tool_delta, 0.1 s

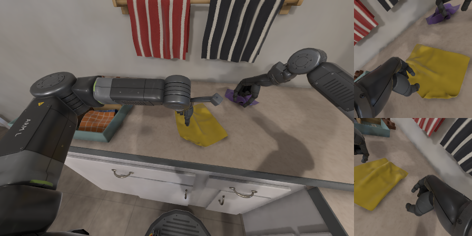R 279 311 427, -17 98 -9, -48 0 88, 22, tips 15 21 124, 16 73 126, 6 44 74, -10 40 66, -21 39 59. L 45 355 356, 7 100 -1, -18 1 -98, 14, tips 15 -27 124, 16 -67 125, 6 -44 75, -10 -40 66, -21 -39 59. Base. Head 8 42. Camera 430, 0 69 72, 100 1 0

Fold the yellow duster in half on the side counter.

R516548517499502505501t500500500i500500500m500500500r499500500l501500500 L467472490501508487504t500501500i500499500m500500499l500500500 B500500500
